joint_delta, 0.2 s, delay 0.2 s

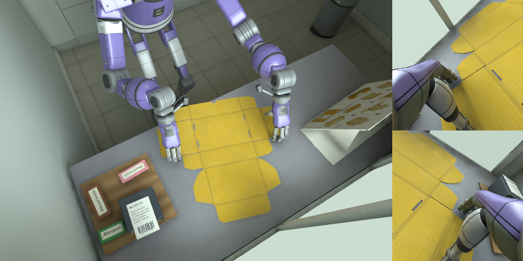R joints 59 21 -20 101 9 -93 37, 580 -202 21, -4 2 -100, 96 -29 -4, 96, tips 15 -12 123, 21 106 124, 4 106 125, -13 107 122. L joints 81 16 -23 59 32 -70 -6, 696 185 20, -5 1 -100, -96 29 5, 96, tips 15 12 123, 21 -106 124, 4 -106 125, -13 -107 122. Torso joints 383. Base. Camera 920 -320 935, -35 22 -91, 48 88 3

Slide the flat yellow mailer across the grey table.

R497499499495498507500500t500500500 L501497500490499507497500 B500500500
